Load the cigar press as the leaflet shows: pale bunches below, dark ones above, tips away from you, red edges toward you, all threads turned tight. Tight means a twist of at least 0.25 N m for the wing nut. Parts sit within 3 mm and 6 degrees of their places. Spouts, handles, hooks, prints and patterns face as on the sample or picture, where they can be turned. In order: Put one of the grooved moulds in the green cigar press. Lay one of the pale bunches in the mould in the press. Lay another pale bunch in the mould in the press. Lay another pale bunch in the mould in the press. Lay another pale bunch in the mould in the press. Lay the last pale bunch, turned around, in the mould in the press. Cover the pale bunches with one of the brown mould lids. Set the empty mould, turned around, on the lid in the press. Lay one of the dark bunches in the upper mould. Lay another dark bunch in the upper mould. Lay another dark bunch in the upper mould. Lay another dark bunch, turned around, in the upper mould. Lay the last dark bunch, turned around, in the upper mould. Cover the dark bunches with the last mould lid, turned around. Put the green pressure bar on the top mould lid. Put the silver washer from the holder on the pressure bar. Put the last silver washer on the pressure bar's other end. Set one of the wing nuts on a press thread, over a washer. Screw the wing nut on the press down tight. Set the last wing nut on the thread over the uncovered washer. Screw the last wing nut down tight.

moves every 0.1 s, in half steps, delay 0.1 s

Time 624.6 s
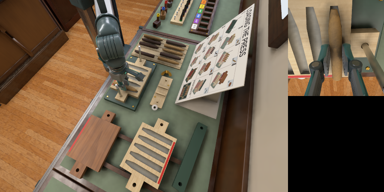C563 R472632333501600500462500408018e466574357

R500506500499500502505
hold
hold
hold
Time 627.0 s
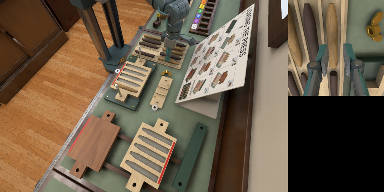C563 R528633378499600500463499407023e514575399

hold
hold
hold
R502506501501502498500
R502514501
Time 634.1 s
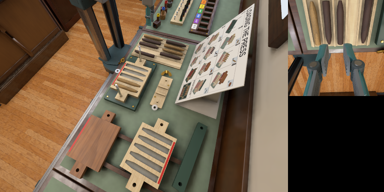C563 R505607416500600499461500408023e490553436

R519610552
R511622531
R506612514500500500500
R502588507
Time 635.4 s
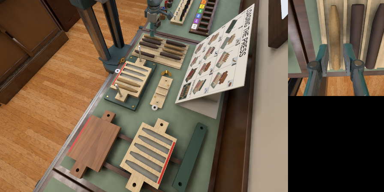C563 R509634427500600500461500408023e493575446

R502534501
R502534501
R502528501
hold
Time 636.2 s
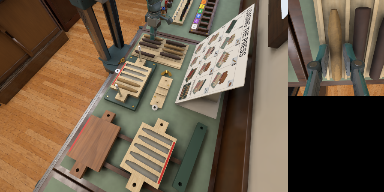C563 R509640427500600500460500408023e493580446

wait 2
R500498500
R500490500
R500476500
R500446500
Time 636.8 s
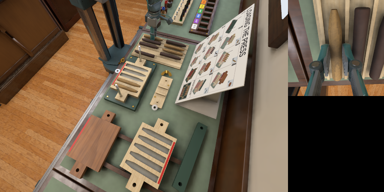C563 R509640427500600500460500408018e493579446

R497418495
R493394481
R486384464
R476394438
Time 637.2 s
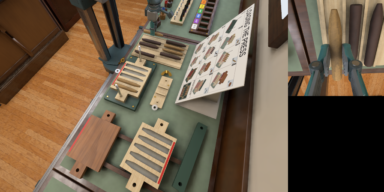C563 R509629426500600500460500408018e493571445

R467412414500498500500
R458432390
R453446371
R449454359
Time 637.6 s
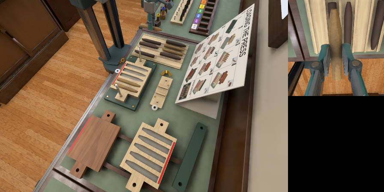C563 R505614415500600500461500408018e490559435

R444460354
R443460351
R444462349
R444462349
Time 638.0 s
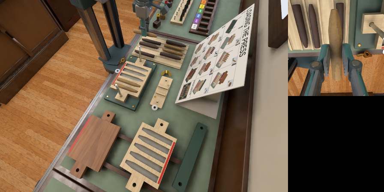C563 R496608393501600500461500408018e484553415

R444464349
R444470356
R447480363
R453502378
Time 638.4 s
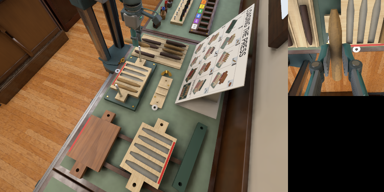C563 R487602370500600500461500408018e478548393

R460526397
R471558421
R480588445
R488612467
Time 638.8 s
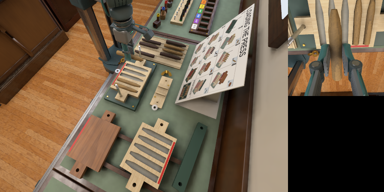C563 R481604352500600500461500408018e473550376

R493626483500498500500
R496612492
R499586497
R501552498
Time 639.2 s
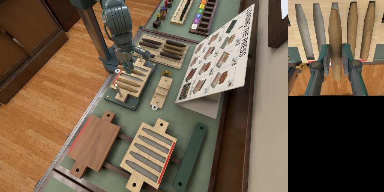C563 R479622348500600500461500408018e472565372

hold
hold
hold
hold
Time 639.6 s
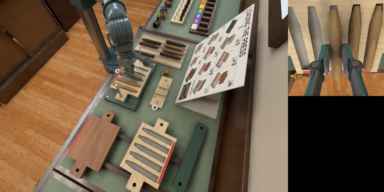C563 R479629348500600500462500408018e472571372

hold
R499504502
R499510502
R499520502500502500500
R499526502
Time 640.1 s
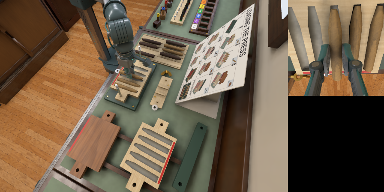C563 R479629348500600500462500408018e472571372

R499524502
R500520500
hold
R500506500500500500505
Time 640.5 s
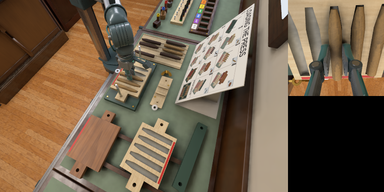C563 R479633348500600500461500408018e472574372

hold
hold
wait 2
R502490501
R503476503
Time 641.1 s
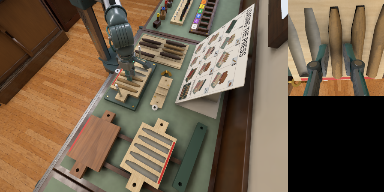C563 R479633348500600500461500408023e472575372

R515456513
R529444526
R554450549
R575468568
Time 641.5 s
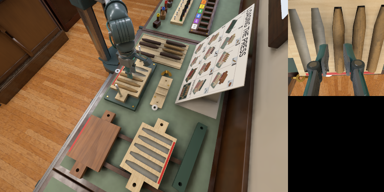C563 R481628350500600500461500408024e473571374

R594490587
R605506597
R613514606
R618520610
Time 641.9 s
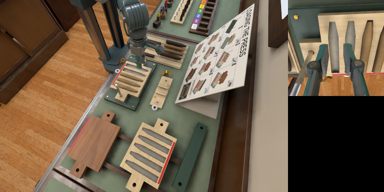C563 R494625361500600500461500408024e484568385

R619522612
R621524613500502500500
R621524613
R621522613
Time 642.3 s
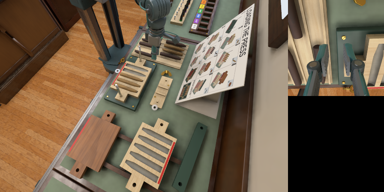C563 R512628378500600500461500408023e500570400

R618522610
R612520603
R591518584
R568512564
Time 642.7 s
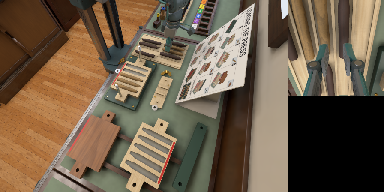C563 R531632395499600500460499408023e515573415

R540508538
hold
hold
hold
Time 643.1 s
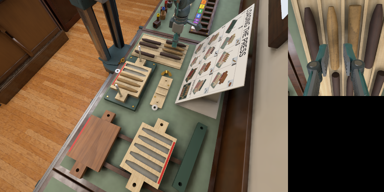C563 R540633403500600500460499408024e523575421

hold
R499506502
R499514502
R499526502
R499534502
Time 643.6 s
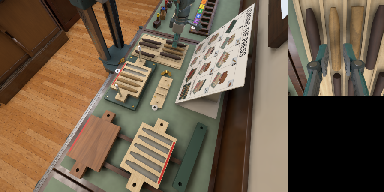C563 R540634403500600500460500408023e523575422

R499536502
R499530502
R499520502502500501500
R500510500502500501493
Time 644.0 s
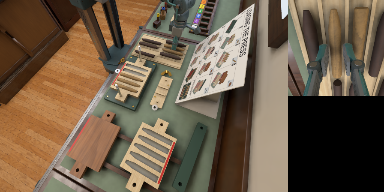C563 R540639404500600500460500408023e523580422

hold
hold
hold
R500498500
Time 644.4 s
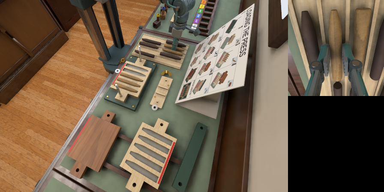C563 R540640404500600501460501408018e523581421

R500488500
R500474500
R498442499
R495414496
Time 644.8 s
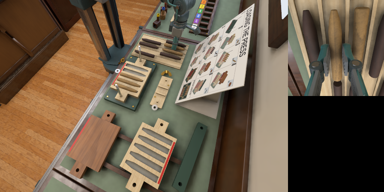C563 R540638404500600501460501408018e523580421

R483390486
R469380473
R446392453
R426410436500498500500
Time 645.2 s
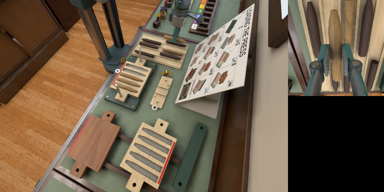C563 R537622401500600501460501408018e521567420

R406430419
R393444409
R383452401
R378456397
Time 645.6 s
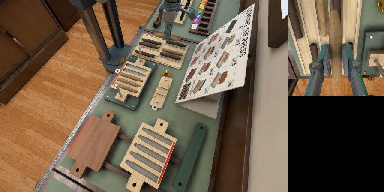C563 R523610389500600501461501408018e510556411

R376456395
R376458395
R378464396
R383472401498500499500
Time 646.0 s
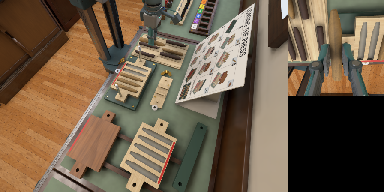C563 R504604373500600501461501408018e494550397

R396492412
R411518425
R432554442
R450586459
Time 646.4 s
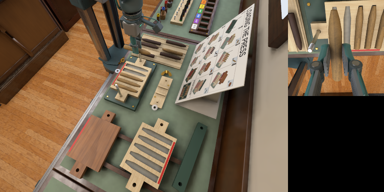C563 R487603360501600500461501408018e480548384

R470612476
R483626486
R494614494
R499590497
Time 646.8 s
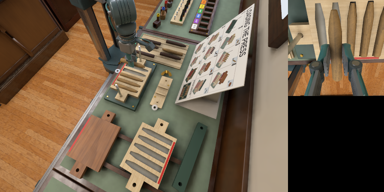C563 R482620356501600500461501408018e474561379

R500554500
hold
R499510502
hold
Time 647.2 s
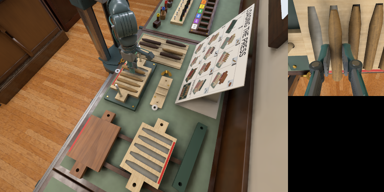C563 R482629355501600500461500408018e474571379

hold
R500500500
hold
R500504500
R500510500
R500518500
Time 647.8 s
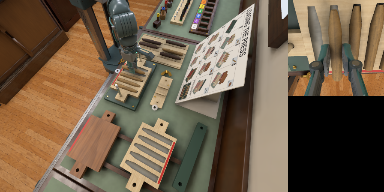C563 R482629356501600500461500408018e474571379

R502524501502498501500
R502522501
R503518499
R500512500500500500500
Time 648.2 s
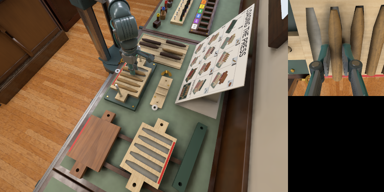C563 R482632356500600501462501408018e474574379

R500508500500500500505
hold
hold
hold
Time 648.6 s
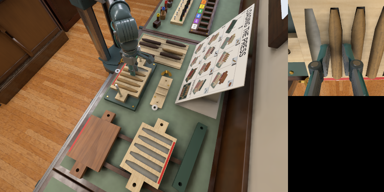C563 R482634356500600501462501408024e474575379

R500498500
R502490501
R505480504
R518468514
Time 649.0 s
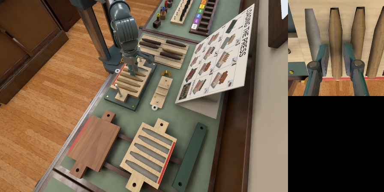C563 R482633356500600501462501408023e475575379

R535462528
R561468547
R581480562
R599496576
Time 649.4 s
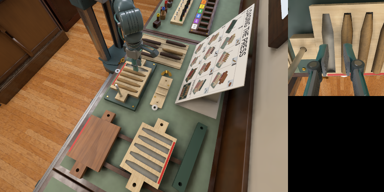C563 R488628360500600501462501408023e478571382

R609506586498502499500
R616514590
R621516594
R623518594
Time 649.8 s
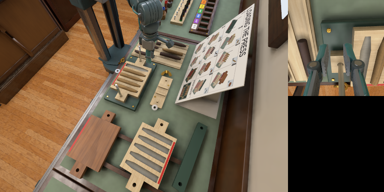C563 R505629373500600500461500408023e492570394

R622518596
R617518593
R611518586501500498500
R590514571
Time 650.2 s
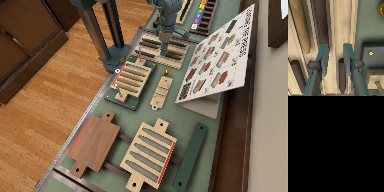C563 R524631387500600500461500408023e508573406

R567510553
R538506531
hold
R507502504
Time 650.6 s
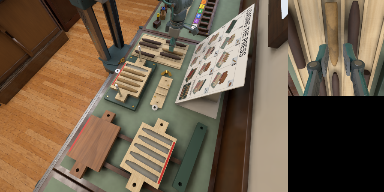C563 R535633395500600500461500408023e518574414

hold
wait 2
R500506500
R502514501
R502526501
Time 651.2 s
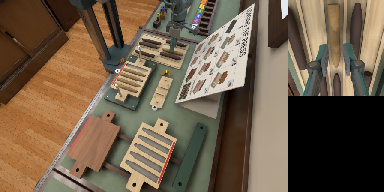C563 R535633396501600500461500408023e519575415

R504536501
R502534501
R502530501
hold
